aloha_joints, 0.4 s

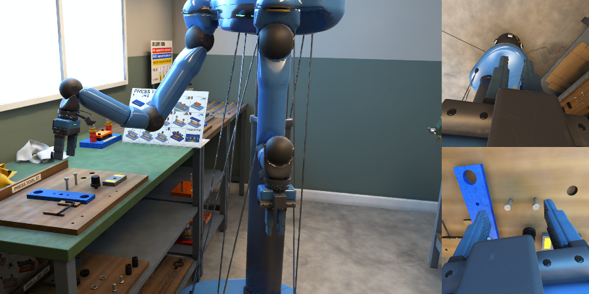R joints 1 30 90 0 -111 43, 621 -223 986, 16 0 -99, -68 -73 -11, 76. L joints 51 -7 120 0 -113 9, 269 450 878, 0 1 -100, 87 -50 0, 21. Torso joints 712. Base. Camera 1019 1218 1376, -57 -78 -24, -81 59 2
[0.892, -0.121, 2.095, -0.001, -1.967, 0.154, 0.22, 0.013, 0.519, 1.578, -0.001, -1.935, 0.745, 0.81, 0.712, 0.000, 0.000, 0.000]

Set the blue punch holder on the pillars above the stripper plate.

[0.893, -0.122, 2.097, 0.000, -1.968, 0.154, 0.22, -0.128, 0.709, 1.148, 0.004, -1.827, 0.950, 0.81, 0.712, 0.000, 0.000, 0.000]
